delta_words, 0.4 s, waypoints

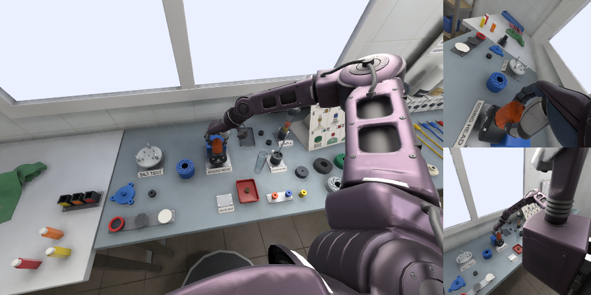R -18 484 398, 1 100 1, -99 1 16, 33, tips 12 16 104, 20 62 105, 6 61 105, -8 34 50, -18 33 46. Base. Head -18 52. Camera 620, 0 79 61, 100 0 0

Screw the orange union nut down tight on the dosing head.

R near 1 cw 18 close 15t502518496i499491498m499491497r500500498l500500498 B500500500 E500500
